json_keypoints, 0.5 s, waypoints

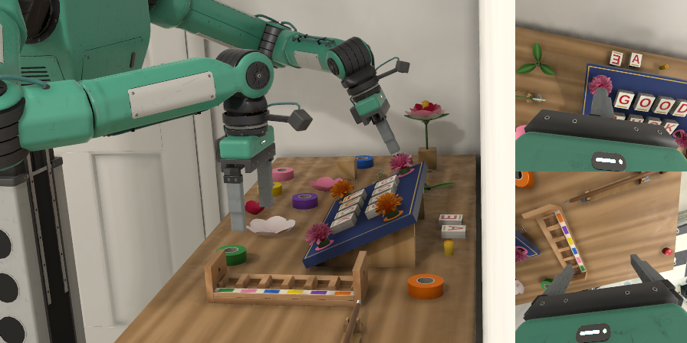R 515 -287 197, -1 -1 -100, 0 -100 1, 110. L 613 295 155, 40 4 -92, 10 -100 0, 0. Base. Camera 972 -1443 578, -35 90 -25, 94 34 -8
{"right": {"points": [516.0, -286.1, 316.8, 515.2, -222.1, 196.3, 515.2, -352.1, 197.4]}, "left": {"points": [564.6, 290.5, 265.0, 613.6, 284.9, 155.2, 611.7, 304.8, 155.1]}, "base": [0.0, 0.0, 0.000]}

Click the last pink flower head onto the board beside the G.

{"right": {"points": [515.6, -286.4, 317.0, 514.8, -222.3, 196.5, 514.8, -352.3, 197.5]}, "left": {"points": [568.4, 290.7, 254.8, 617.7, 285.1, 145.1, 615.7, 305.0, 145.0]}, "base": [0.1, 0.0, 0.000]}
